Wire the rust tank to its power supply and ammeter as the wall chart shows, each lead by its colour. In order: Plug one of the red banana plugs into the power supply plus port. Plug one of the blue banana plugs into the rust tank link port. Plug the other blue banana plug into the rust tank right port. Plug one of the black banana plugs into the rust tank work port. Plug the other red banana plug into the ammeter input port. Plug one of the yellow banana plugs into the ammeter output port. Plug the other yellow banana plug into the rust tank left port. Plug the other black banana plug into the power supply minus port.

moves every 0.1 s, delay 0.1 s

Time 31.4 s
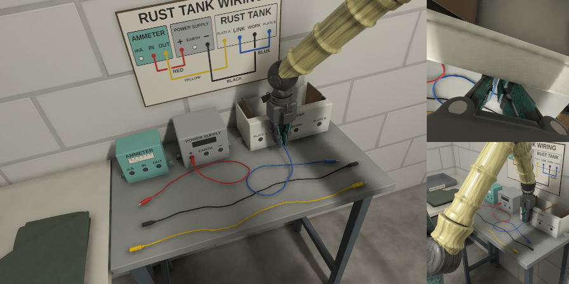C539 R543660438501600498597500526010e605517380

Re502498497
R500499499
R500499499
hold
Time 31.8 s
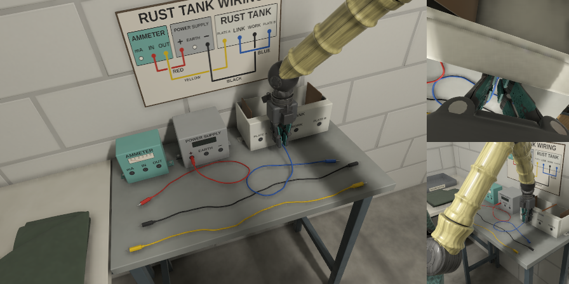C539 R543660438501600499597500526010e605517379

R500499499501500500514
hold
R500499499500500500500
hold
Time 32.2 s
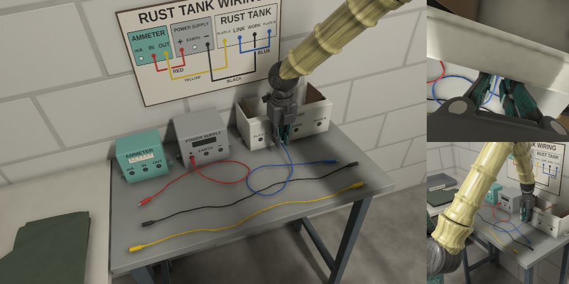C539 R543660438500600500597500526025e605516379

hold
hold
hold
hold
R503489495504502502500
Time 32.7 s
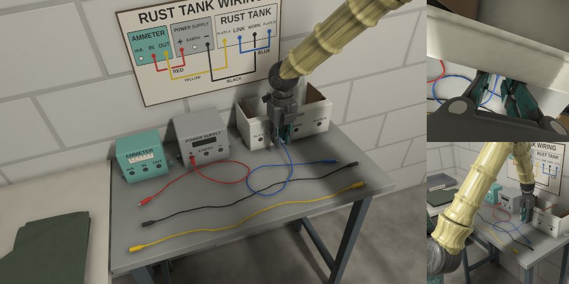C539 R543660438500600500597500526025e605517379

R506478490508504505504
R509477487509508507500
R512485489507512509505
R512493493506514509500
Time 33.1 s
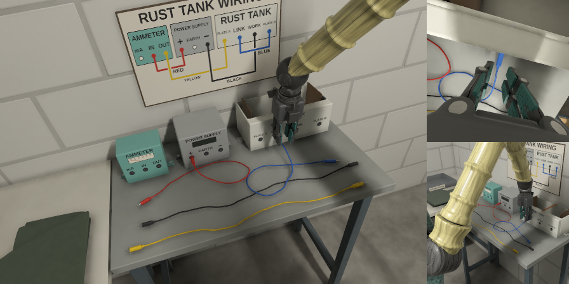C539 R546653434495599509598503519029e608509369

R513494494506515509500
R512493492506516508503
R511494493505516508505
R511496495504517507500
